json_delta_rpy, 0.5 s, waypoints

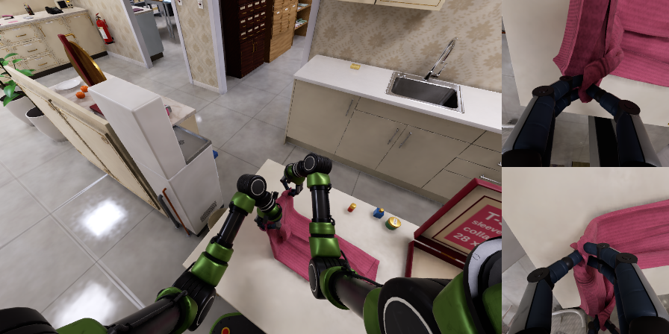R 592 -234 202, 0 0 -100, -73 -68 0, 1, tips 0 -12 144, 12 6 145, -12 7 146. L 438 -106 203, 0 0 -100, -53 -84 0, 0, tips 0 8 144, 12 -8 147, -12 -10 147. Base. Head -6 49. Camera 112 -9 937, 65 -6 -75, -10 -100 0

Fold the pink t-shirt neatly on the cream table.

{"right": {"position": {"x": 2.4, "y": 3.8, "z": 0.0}, "rotation": {"roll": 0.0, "pitch": -0.1, "yaw": -0.3}, "grip": 0.00, "thumb": {"thumb_x": 0.0, "thumb_y": 26.5, "thumb_z": -15.0}, "index": {"index_x": 0.0, "index_y": -20.0, "index_z": -10.3}, "middle": {"middle_x": 0.0, "middle_y": -22.4, "middle_z": -11.8}}, "left": {"position": {"x": 0.4, "y": 4.0, "z": 0.0}, "rotation": {"roll": 0.0, "pitch": 0.1, "yaw": 0.0}, "thumb": {"thumb_x": 0.0, "thumb_y": -25.7, "thumb_z": -16.0}, "index": {"index_x": 0.0, "index_y": 23.4, "index_z": -12.5}, "middle": {"middle_x": 0.0, "middle_y": 22.5, "middle_z": -11.6}}, "base": {"forward": -18.5, "left": -20.8, "turn_left": 0.0}}
